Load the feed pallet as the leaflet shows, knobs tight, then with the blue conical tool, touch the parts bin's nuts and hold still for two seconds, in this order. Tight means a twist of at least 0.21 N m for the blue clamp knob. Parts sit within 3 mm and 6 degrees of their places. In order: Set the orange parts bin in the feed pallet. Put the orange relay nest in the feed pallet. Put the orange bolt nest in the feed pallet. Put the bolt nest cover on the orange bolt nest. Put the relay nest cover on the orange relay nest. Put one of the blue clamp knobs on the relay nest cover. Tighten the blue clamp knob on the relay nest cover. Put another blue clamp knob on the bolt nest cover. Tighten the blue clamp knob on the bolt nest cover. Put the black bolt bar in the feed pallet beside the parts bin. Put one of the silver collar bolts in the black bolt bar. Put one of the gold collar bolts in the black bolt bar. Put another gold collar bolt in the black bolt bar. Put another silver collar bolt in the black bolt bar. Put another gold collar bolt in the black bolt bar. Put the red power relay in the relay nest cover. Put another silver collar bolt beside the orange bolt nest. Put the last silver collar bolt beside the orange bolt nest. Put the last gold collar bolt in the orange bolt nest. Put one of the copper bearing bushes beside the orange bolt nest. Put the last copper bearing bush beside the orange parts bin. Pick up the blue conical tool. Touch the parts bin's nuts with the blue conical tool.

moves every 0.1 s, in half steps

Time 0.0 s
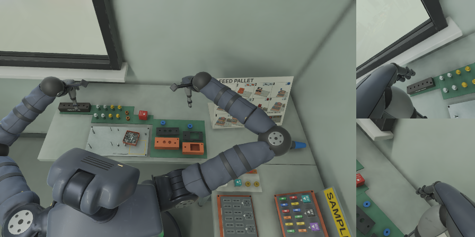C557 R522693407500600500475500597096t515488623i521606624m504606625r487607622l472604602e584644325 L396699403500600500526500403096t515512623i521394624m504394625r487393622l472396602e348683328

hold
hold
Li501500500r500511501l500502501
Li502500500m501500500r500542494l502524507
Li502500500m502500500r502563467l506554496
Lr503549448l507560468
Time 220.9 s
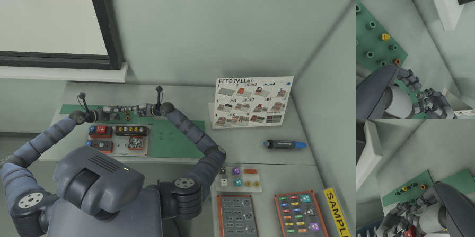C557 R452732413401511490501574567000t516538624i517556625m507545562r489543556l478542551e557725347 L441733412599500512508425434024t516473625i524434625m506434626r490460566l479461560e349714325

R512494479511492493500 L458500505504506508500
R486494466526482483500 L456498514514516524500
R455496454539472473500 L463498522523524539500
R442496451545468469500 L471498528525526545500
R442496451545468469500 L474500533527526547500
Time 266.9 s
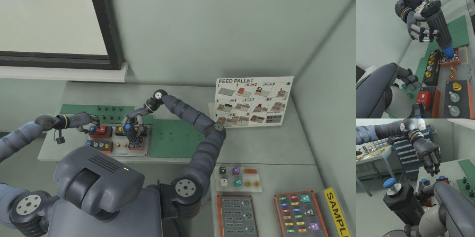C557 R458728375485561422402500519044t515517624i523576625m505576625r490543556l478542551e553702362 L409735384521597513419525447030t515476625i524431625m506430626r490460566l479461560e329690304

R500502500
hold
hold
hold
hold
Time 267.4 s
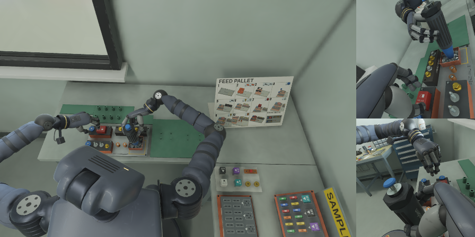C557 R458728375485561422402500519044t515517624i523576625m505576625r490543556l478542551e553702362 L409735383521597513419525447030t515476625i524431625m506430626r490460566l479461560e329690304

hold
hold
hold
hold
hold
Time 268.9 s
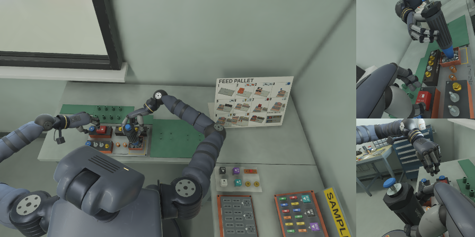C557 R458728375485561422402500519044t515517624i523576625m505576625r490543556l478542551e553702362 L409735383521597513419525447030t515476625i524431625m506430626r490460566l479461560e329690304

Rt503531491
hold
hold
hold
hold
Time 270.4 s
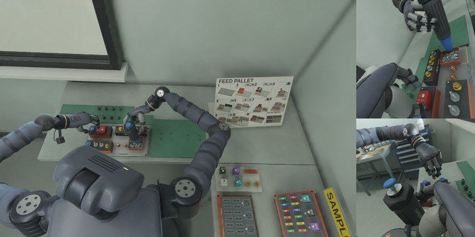C557 R463719372485563424402503522043t514518624i523576625m505576625r490543556l478542551e557698361 L408735384521597513419525447030t515476625i524431625m506430626r490460566l479461560e329690304

R584470484511514486500e578460459 L501498498
R600492487514516483500e587462444
R607502487515518481500e590464431
R610504487515518481500e583468423
R607504487515518481500
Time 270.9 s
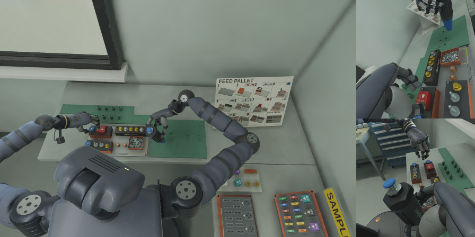C557 R491719369484575436409515539043t514518624i523576625m505576625r490543556l478542551e580688344 L409735384521597513419525447030t515476625i524431625m506430626r490460566l479461560e329690304

R604504490515516481500
R603506492515516481500
R602508494516516480500
R603510495516516480500
R603510495515518481500
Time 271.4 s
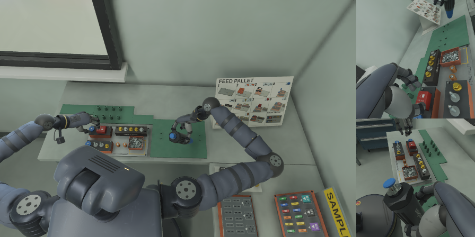C557 R520722367490586450421523557043t514518624i523576625m505576625r490543556l478542551e595682321 L409735384521597513419525447030t515476625i524431625m506430626r490460566l479461560e329690304

R602512496515518481500
R604512498515516481500
R604512500515516481500
R604514503515518481500
R603516502515518481500
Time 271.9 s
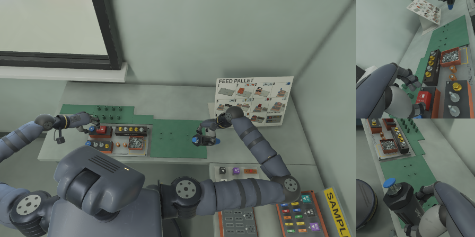C557 R549727367498593464437526573043t515518624i524576625m505576625r490543556l478542551e600677299 L409735384521597513419525447030t515476625i524431625m506430626r490460566l479461560e329690304

R600516502515516481500e505490442
R599514504515516481500e502496446
R599514507515516481500
R601516508514516483500
R601518508514516483500
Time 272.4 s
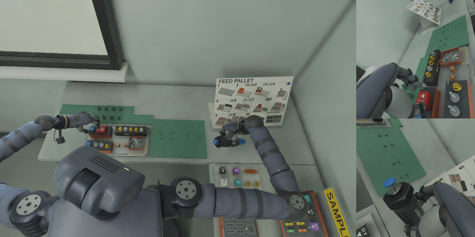C557 R578732369509597477454525585043t515518624i524576625m505576625r490543556l478542551e600675285 L409735384521597513419525447030t515476625i524431625m506430626r490460566l479461560e329690304

R601518508515516481500
R602518509515516481500
R601516511514516483500t501531492m501484495
R598516511514516483500
R597516513515516484500e499504494
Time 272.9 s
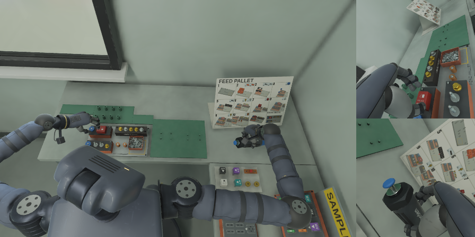C557 R607738372522597487471520594044t515517624i524576625m507576625r490543556l478542551e600673279 L409735384521597513419525447030t515476625i524431625m506430626r490460566l479461560e329690304

R597516513514514483500e500506500
R597516515514514483500e503510510
R599516517514516483500
R600516518515516484500
R600518518514514483500
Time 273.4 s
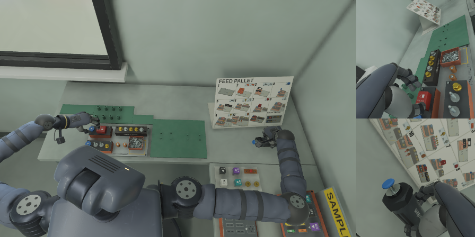C557 R636744376535593494488511599044t515517624i524576625m507576625r490543556l478542551e600675282 L409735384521597513419525447030t515476625i524431625m506430626r490460566l479461560e329690304

R598516518514514483500
R592520516512514484500
R576532517511512486500t503532491m499484495
R554546515511510489500
R531550512509508492500
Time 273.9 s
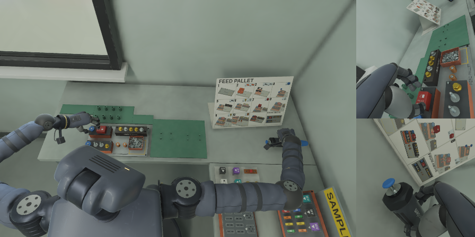C557 R657754380546589498500502600044t515517625i524576625m507576625r490543556l478542551e600678293 L409735384521597513419525447030t515476625i524431625m506430626r490460566l479461560e329690304

R513546506505504494500
R502532504
R499518502
R497506500
hold
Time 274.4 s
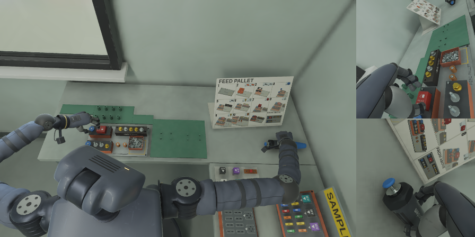C557 R658761381548588499501500600044t516517625i524576625m507576625r490543556l478542551e600680298 L409735384521597513419525447030t515476625i524431625m506430626r490460566l479461560e329690304

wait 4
R497496500
hold
hold
hold
Rt501516497i499492499m499492498
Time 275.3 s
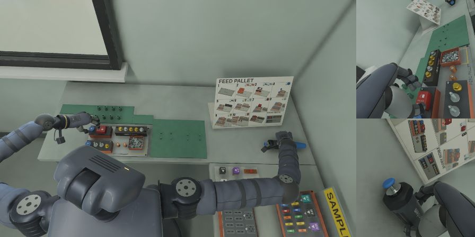C557 R658761381548588499501500600044t516517625i524576625m507576625r490543556l478542551e600680298 L409735384521597513419525447030t515476625i524431625m506430626r490460566l479461560e329690304

Rt501500500i500499500m500499500
Rt500499500i500501500m500501500
Rt499498500i500503500m500503500
Rt499497500i500504500m500504500
Rt499492500i500507500m500508500r500499502l500499501
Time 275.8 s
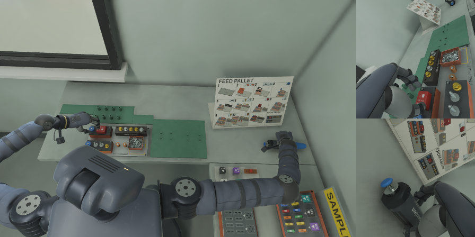C557 R658760381548588499501500600050t516514625i524579626m507579626r490543556l478542551e600680298 L409735383521597513419525447030t515476625i524431625m506430626r490460566l479461560e329690304

Rt499489500i500511500m500511500r500500504l501498505
Ri499508500m500508500r500499504l500499504
Rt500496500r500499503l501498504
Rr500497504l501499504
Rt500501500r500499505l501500504
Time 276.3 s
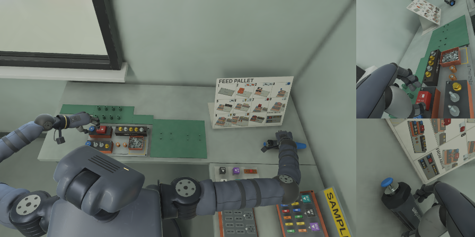C557 R658761381548588499501500600071t515503625i523589626m507589626r490541562l479539557e600680298 L409735383521597513419525447030t515476625i524431625m506430626r490460566l479461560e329690304

Rr500499503
Rm499500500r500500502
R498498499
R493488499
R484472500
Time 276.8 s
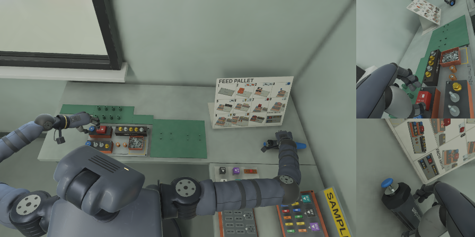C557 R657760381548588499501500600070t515504625i523589626m506589626r490540566l479539559e600679297 L409735384521597513419525447030t515476625i524431625m506430626r490460566l479461560e329690304

R476456501
R470444499
R470430499t500490500i500510500m500510500
R474414500t500484499i500516499m500517500e499492459
R480412500t500486498e499498466
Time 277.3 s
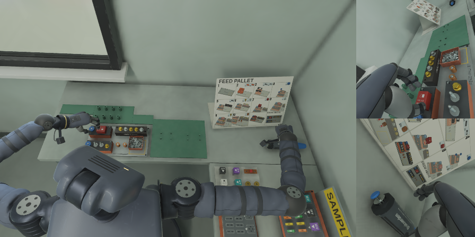C557 R650742381548588499501500600090t515494625i524600626m506599626r490540566l479539559e600676287 L409735383521597513419525447030t515476625i524431625m506430626r490460566l479461560e329690304

R487422500
R494448501
R499478502i500501500
hold
hold
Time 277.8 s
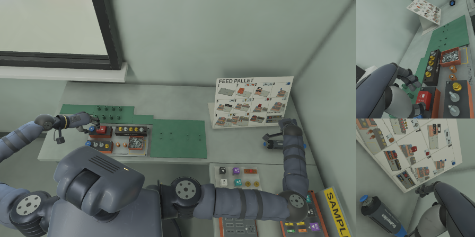C557 R649731381548588499501500600096t515488623i523605624m506606626r490540566l479539559e600675284 L409735383521597513419525447030t515476625i524431625m506430626r490460566l479461560e329690304

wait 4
R500502500
hold
R500500500
hold
L500498500t500503500i500497500m500497500
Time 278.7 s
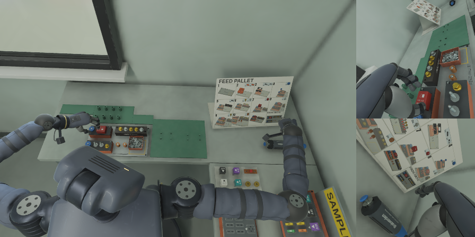C557 R649731381548588499501500600096t515488623i523605625m506606626r490540566l479539559e600675284 L409735383521597513419525447030t515476625i524431625m506430626r490460566l479461560e329690304

L497486498t500511500i500489500m500489500
L494470495
L491454493
L486440492
L485434490
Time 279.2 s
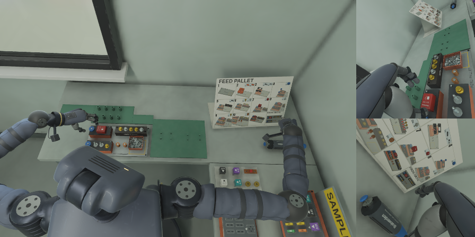C557 R649731381548588499501500600096t515488623i523605625m506606626r490540566l479539559e600675284 L406726382521597514419525447052t515486625i524420625m506419626r490460566l479461560e328687302

L486436492
L489450494e498480496
L492464497e498482496
L497480498
L498494499
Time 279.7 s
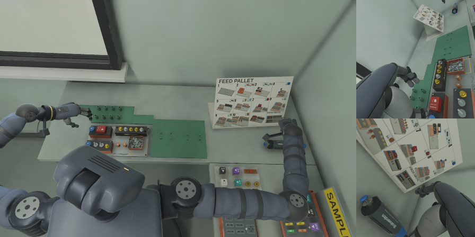C557 R649731381548588499501500600096t515488623i523605625m506606626r490540566l479539559e600675284 L404713381521597513419525447052t515487625i524420625m506419626r490460566l479461560e327683300

hold
hold
hold
hold
hold
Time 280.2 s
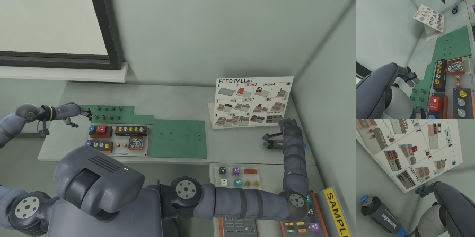C557 R649731381548588499501500600096t515488623i523605625m506606626r490540566l479539559e600675284 L404714380521597513419525447052t515487625i524420625m506419626r490460566l479461560e327683300

hold
hold
hold
hold
hold
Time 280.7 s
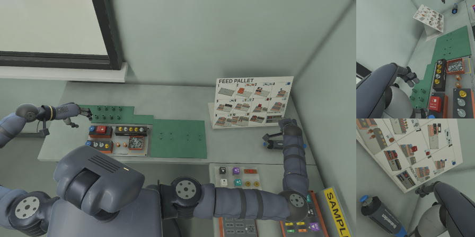C557 R649731381548588499501500600096t515488623i523605625m506606626r490540566l479539559e600675284 L404714380521597513419525447052t515487625i524420625m506419626r490460566l479461560e327683300

hold
hold
hold
hold
